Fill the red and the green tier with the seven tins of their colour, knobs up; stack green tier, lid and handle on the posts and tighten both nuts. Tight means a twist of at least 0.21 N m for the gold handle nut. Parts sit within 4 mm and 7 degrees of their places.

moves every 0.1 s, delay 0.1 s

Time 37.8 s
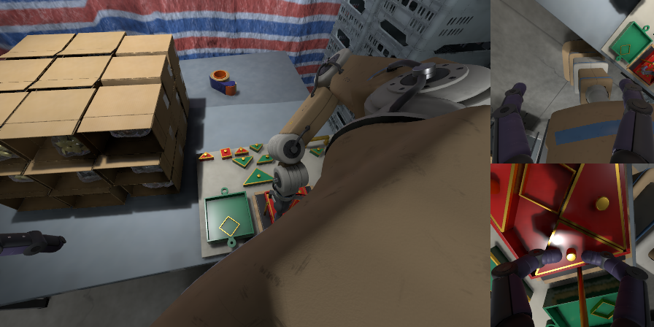C556 R528665311500600500481500402023t500479629i500519630e555566351 L434558249500600500567500574126t500575646i500426647e402487205 E452556

R503479507501498500500
R508482524501495500500
R513489540500493500500
R518494553500492500500
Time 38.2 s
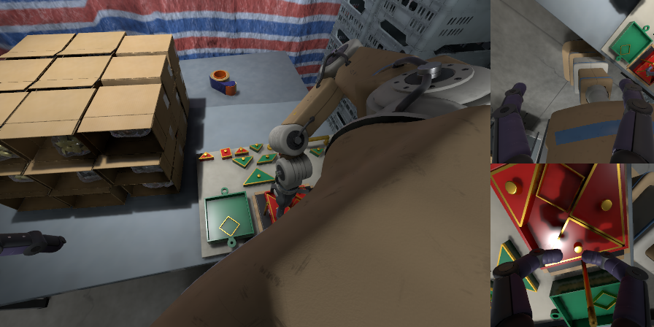C556 R530658315500600501484501401023t500480629i500519630e560561353 L434558249500600500567500574126t500575646i500426647e403487205 E452556

R520497557500491500500
R520498561500491500500
R520498561500491500500
R520498560501490500500
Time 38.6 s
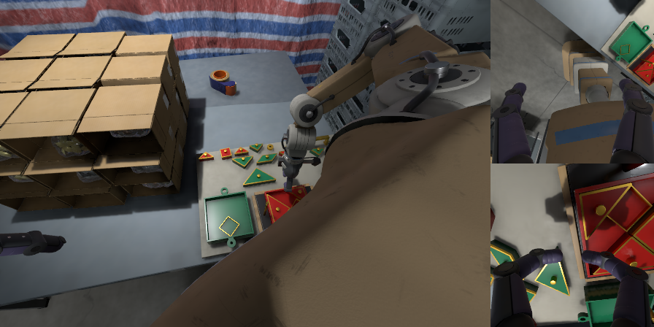C556 R537657339500600500496500400023t500480629i500519630e576550350 L433558249500600500567500574126t500575646i500426647e402487204 E452556

R520499560501490500500
R519500557501491500500
R517503549501492500500
R512510533501494500500
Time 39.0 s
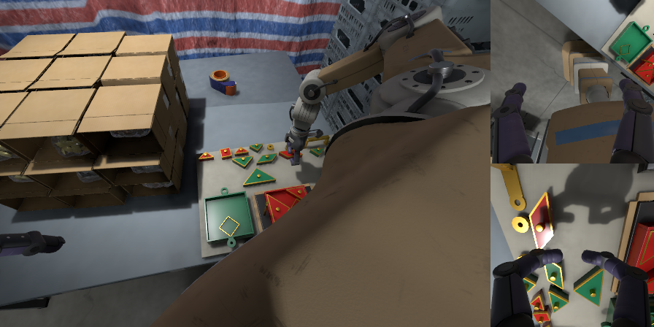C556 R546658365500600499510499400023t500480629i500519630e579547349 L433558249500600500567500574126t500575646i500426647e402487204 E452556

R506514517e485507506
R502510506
hold
hold
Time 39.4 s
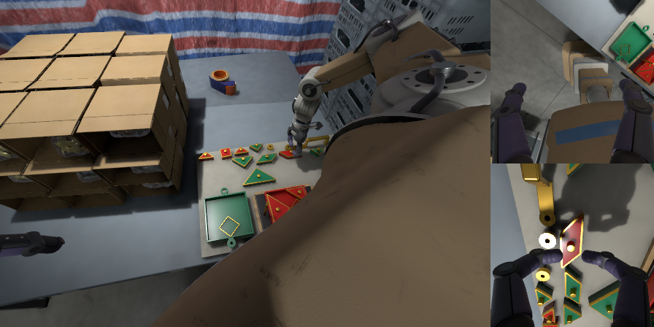C556 R549662374499600499515499401023t500480629i500519630e575549350 L433558249500600500567500574126t500575646i500426647e402487204 E452556

hold
hold
hold
R501498498
hold
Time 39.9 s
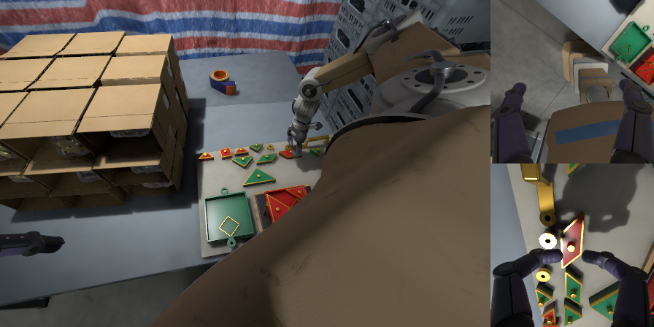C556 R549663375499600500515500401023t500480629i500519630e575549351 L433558249500600500567500574126t500575646i500426647e402487204 E452556

R501498499
hold
R500499499500499500500
hold
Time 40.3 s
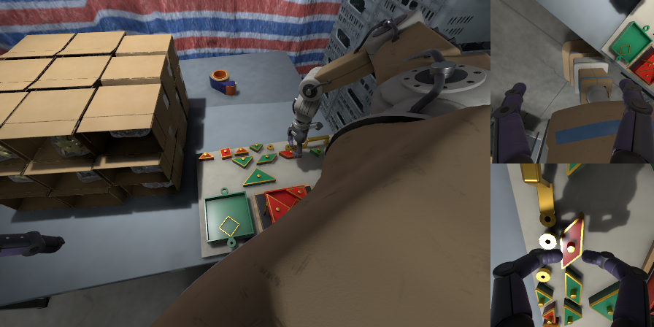C556 R549663375499600500515500401023t500480629i500519630e575549350 L433558249500600500567500574126t500575646i500426647e402487204 E452556

R500502498
R500507499
R500511499
R499511499t500502500i500499500
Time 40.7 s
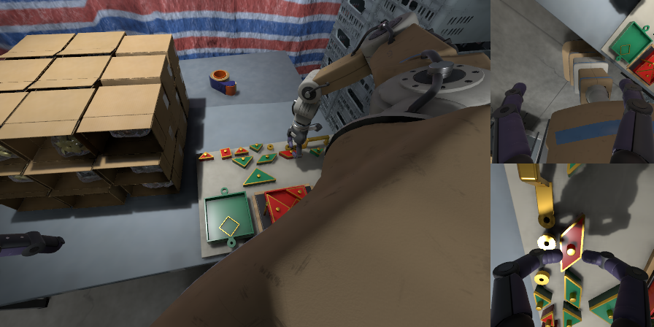C556 R549665375499600500516500401023t500480629i500519630e574550351 L433558249500600500567500574126t500575646i500426647e402487204 E452556

R499508498t500506500i500495500
hold
Ri500495500
Rt500497500i500495500
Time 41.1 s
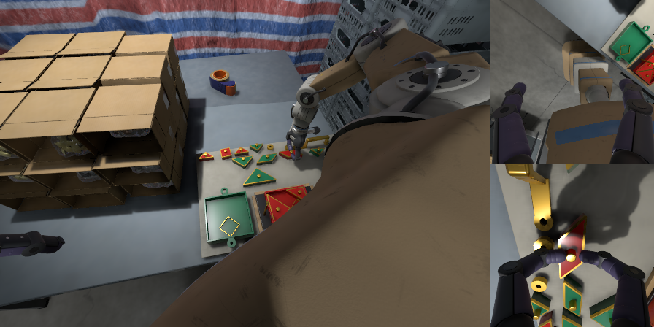C556 R549668375500600500516500401014t500485630i500516630e572553351 L433558249500600500567500574126t500575646i500426647e402487204 E452556

Ri500495500
Ri500495500
Ri500495500
Ri500495500
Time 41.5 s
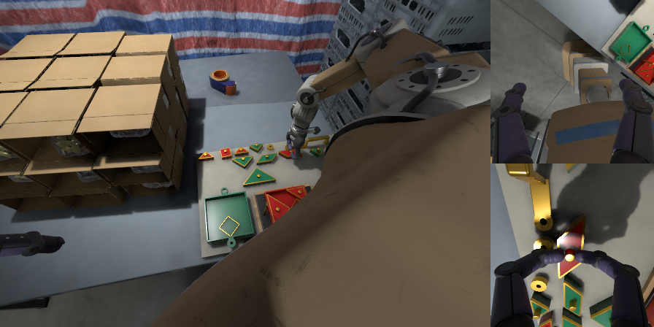C556 R549668375499600500516500401012t500482630i500510630e572553351 L433558249500600500567500574126t500575646i500426647e402487204 E452556

Ri500495500
Rt500504499i500498498
Rt500507498i500495496
Rt500509496i500492494
R500487499t500507497
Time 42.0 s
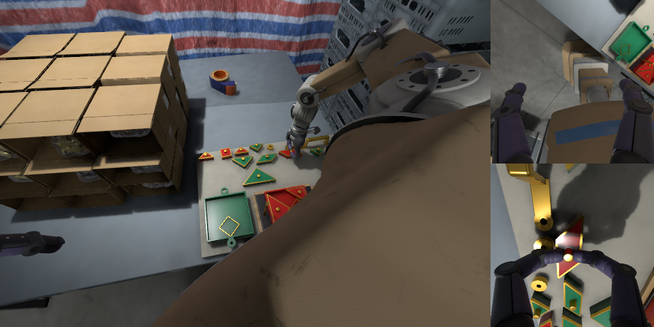C556 R549668375499600500516500401009t500483630i500508630e572553351 L433558249500600500567500574126t500575646i500426647e402487204 E452556

R500470499t500507497i500490494
R499462493
R496466483
R491476468500500499500
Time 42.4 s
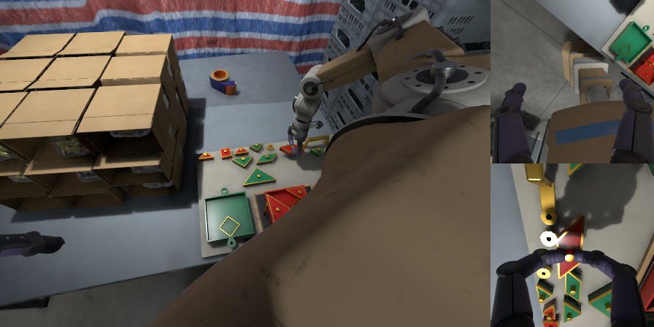C556 R549659374499600500516501401007t500484629i500508630e577547350 L433558249500600500567500574126t500575646i500426647e402487204 E452556

R485487452
R482494440
R480497434
R479499433
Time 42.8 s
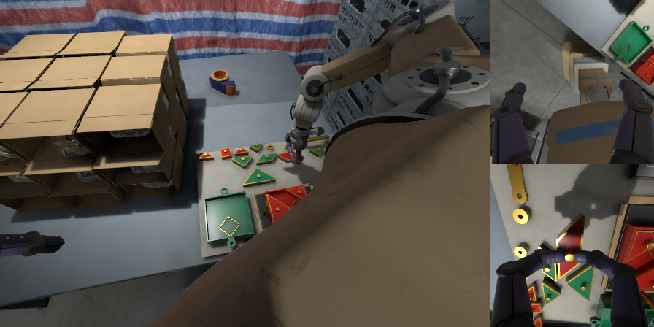C556 R544653359500600501516501401007t500484629i500508630e582545348 L433558249500600500567500574126t500575646i500426647e402487204 E452556

R479500433e474512512
R483504443e469516511
R488510462
R494511479
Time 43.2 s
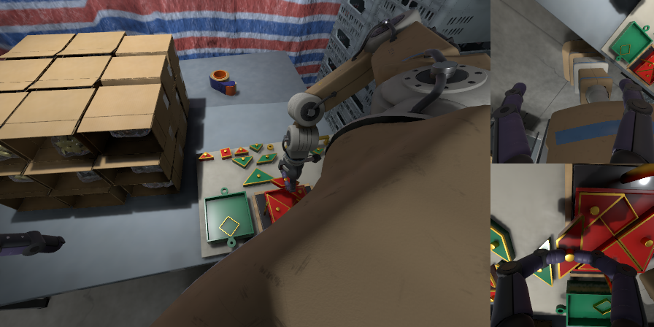C556 R535654330500600501516501401007t500484629i500508630e573550351 L433558249500600500567500574126t500575646i500426647e402487204 E452556

R498505492
hold
hold
hold
